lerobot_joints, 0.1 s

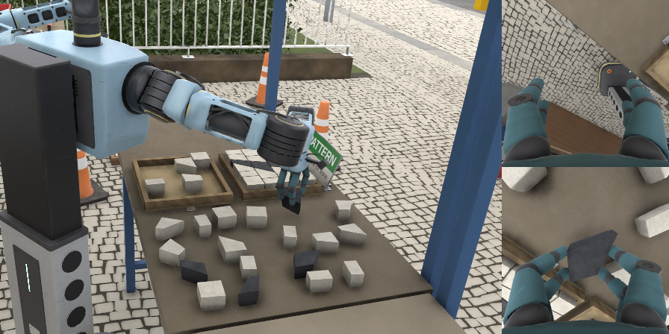R joints 52 77 -66 107 -102 80 20, 422 -375 918, 0 0 -100, -98 -17 0, 52, tips 19 -30 130, 19 38 131, -19 25 130, -19 -31 131. L joints 107 96 -93 121 -84 102 -63, 352 403 1091, 0 0 -100, 0 -100 0, 112, tips 19 66 131, 19 -66 131, -19 -66 131, -19 66 131. Torso joints 755. Base. Camera -761 -1058 1646, 74 52 -44, 60 -80 7
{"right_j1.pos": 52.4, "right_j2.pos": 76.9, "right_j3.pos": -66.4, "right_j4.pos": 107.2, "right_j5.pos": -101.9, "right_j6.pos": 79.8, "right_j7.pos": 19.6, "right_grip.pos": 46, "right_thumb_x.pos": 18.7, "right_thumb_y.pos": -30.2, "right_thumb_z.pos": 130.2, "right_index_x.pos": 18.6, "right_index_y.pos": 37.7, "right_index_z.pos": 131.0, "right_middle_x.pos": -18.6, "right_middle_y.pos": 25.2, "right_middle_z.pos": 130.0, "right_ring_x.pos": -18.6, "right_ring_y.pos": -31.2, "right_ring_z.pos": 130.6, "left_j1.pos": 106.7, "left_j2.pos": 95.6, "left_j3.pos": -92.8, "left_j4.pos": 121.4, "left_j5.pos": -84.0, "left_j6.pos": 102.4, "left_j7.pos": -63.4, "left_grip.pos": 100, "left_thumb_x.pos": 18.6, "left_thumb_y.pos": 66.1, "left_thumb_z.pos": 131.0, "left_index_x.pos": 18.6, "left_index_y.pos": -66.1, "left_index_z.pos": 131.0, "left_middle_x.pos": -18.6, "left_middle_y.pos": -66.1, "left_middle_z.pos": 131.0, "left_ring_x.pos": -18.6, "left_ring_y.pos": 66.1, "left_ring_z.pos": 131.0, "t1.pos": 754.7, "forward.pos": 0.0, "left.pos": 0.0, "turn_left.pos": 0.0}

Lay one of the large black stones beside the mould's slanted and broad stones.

{"right_j1.pos": 54.0, "right_j2.pos": 73.1, "right_j3.pos": -65.6, "right_j4.pos": 117.0, "right_j5.pos": -103.7, "right_j6.pos": 85.3, "right_j7.pos": 28.1, "right_grip.pos": 33, "right_thumb_x.pos": 18.7, "right_thumb_y.pos": -15.5, "right_thumb_z.pos": 126.8, "right_index_x.pos": 18.6, "right_index_y.pos": 14.1, "right_index_z.pos": 126.5, "right_middle_x.pos": -18.6, "right_middle_y.pos": 8.1, "right_middle_z.pos": 124.7, "right_ring_x.pos": -18.6, "right_ring_y.pos": -11.4, "right_ring_z.pos": 125.4, "left_j1.pos": 106.7, "left_j2.pos": 95.6, "left_j3.pos": -92.9, "left_j4.pos": 121.4, "left_j5.pos": -84.1, "left_j6.pos": 102.4, "left_j7.pos": -63.5, "left_grip.pos": 100, "left_thumb_x.pos": 18.6, "left_thumb_y.pos": 66.1, "left_thumb_z.pos": 131.0, "left_index_x.pos": 18.6, "left_index_y.pos": -66.1, "left_index_z.pos": 131.0, "left_middle_x.pos": -18.6, "left_middle_y.pos": -66.1, "left_middle_z.pos": 131.0, "left_ring_x.pos": -18.6, "left_ring_y.pos": 66.1, "left_ring_z.pos": 131.0, "t1.pos": 754.8, "forward.pos": 0.1, "left.pos": 0.0, "turn_left.pos": 0.0}
